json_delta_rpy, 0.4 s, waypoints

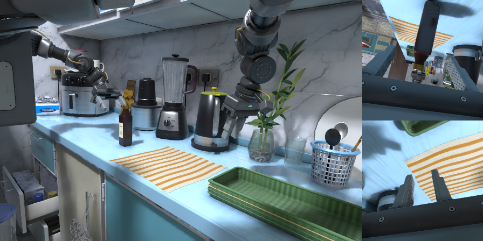R 610 -277 135, 4 31 -95, -98 20 3, 32. L 557 260 154, -3 -80 -60, 100 -2 -3, 94. Camera 9 -601 297, 74 64 -19, 66 -75 5

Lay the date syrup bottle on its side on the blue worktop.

{"right": {"position": {"x": 7.8, "y": 7.8, "z": -20.6}, "rotation": {"roll": 1.3, "pitch": -1.7, "yaw": 8.0}}, "left": {"position": {"x": 0.2, "y": -14.0, "z": -36.4}, "rotation": {"roll": -1.6, "pitch": -2.0, "yaw": -3.3}, "grip": 0.83}}
